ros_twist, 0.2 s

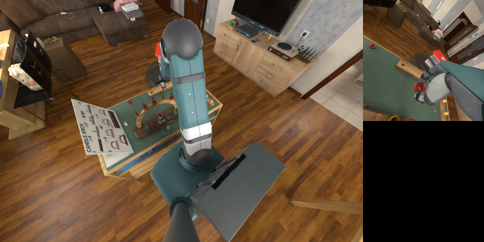R 564 -177 988, 0 0 -100, 93 -36 0, 25, tips 15 28 124, 24 67 126, 7 67 125. Base. Camera -9 131 1624, 38 -31 -87, -63 -77 0

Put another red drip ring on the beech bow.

twist: {linear: {x: -0.085, y: 0.070, z: 0.150}, angular: {x: 0.00, y: 0.00, z: 0.04}}
gripper: {position: 0.010}
thumb: {thumb_x: 0.000, thumb_y: 0.000, thumb_z: 0.000}
index: {index_x: 0.000, index_y: 0.000, index_z: 0.000}
middle: {middle_x: 0.000, middle_y: 0.000, middle_z: 0.000}
cmd_vel: {linear: {x: 0.000, y: 0.000}, angular: {z: 0.00}}
